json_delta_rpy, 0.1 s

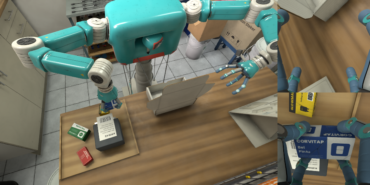R 422 -296 929, 4 -7 -100, 67 74 -2, 54, tips 0 -34 123, 34 0 122, 0 34 122, -34 0 123. L 484 263 950, -1 -74 -67, -100 0 2, 117, tips 0 65 123, 65 0 123, 0 -65 123, -65 0 123. Base. Camera 741 -234 1488, -51 12 -85, 29 96 -4

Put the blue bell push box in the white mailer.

{"right": {"position": {"x": 1.5, "y": 27.5, "z": 1.2}, "rotation": {"roll": 0.3, "pitch": -0.1, "yaw": -0.7}, "grip": 0.31}, "left": {"grip": 0.94}}
